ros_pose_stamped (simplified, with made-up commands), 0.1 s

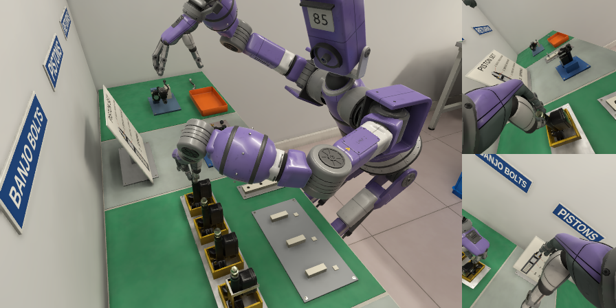R 586 -121 1182, 0 0 -100, 100 0 0, 96, tips 15 -12 123, 21 106 124, 4 106 125, -13 107 122. L 626 70 933, -1 -1 -100, -16 99 0, 3, tips 14 -37 124, 24 -58 126, 6 -53 124, -10 -43 56. Base. Camera 733 726 1491, -26 -76 -59, -94 35 -4
right_pose: {position: {x: 0.5863, y: -0.1206, z: 1.1819}, orientation: {x: 0.707, y: 0.707, z: 0.000, w: 0.000}}
right_gripper: {position: 0.0960}
right_thumb: {thumb_x: 0.0149, thumb_y: -0.0120, thumb_z: 0.1231}
right_index: {index_x: 0.0211, index_y: 0.1056, index_z: 0.1242}
right_middle: {middle_x: 0.0039, middle_y: 0.1063, middle_z: 0.1253}
right_ring: {ring_x: -0.0125, ring_y: 0.1067, ring_z: 0.1216}
left_pose: {position: {x: 0.6260, y: 0.0697, z: 0.9329}, orientation: {x: 0.079, y: -0.997, z: 0.003, w: 0.005}}
left_gripper: {position: 0.0034}
left_thumb: {thumb_x: 0.0142, thumb_y: -0.0371, thumb_z: 0.1238}
left_index: {index_x: 0.0240, index_y: -0.0576, index_z: 0.1264}
left_middle: {middle_x: 0.0058, middle_y: -0.0534, middle_z: 0.1236}
left_ring: {ring_x: -0.0099, ring_y: -0.0434, ring_z: 0.0559}
base: {forward: 0.0000, left: 0.0000, turn_left: 0.000}

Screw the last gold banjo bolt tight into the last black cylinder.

right_pose: {position: {x: 0.5862, y: -0.1206, z: 1.1820}, orientation: {x: 0.707, y: 0.707, z: 0.000, w: 0.000}}
left_pose: {position: {x: 0.6260, y: 0.0699, z: 0.9319}, orientation: {x: 0.086, y: -0.996, z: -0.001, w: 0.003}}
left_gripper: {position: 0.0000}
left_thumb: {thumb_x: 0.0147, thumb_y: -0.0391, thumb_z: 0.1228}
left_index: {index_x: 0.0231, index_y: -0.0551, index_z: 0.1253}
left_middle: {middle_x: 0.0065, middle_y: -0.0538, middle_z: 0.1241}
base: {forward: 0.0000, left: 0.0001, turn_left: 0.000}
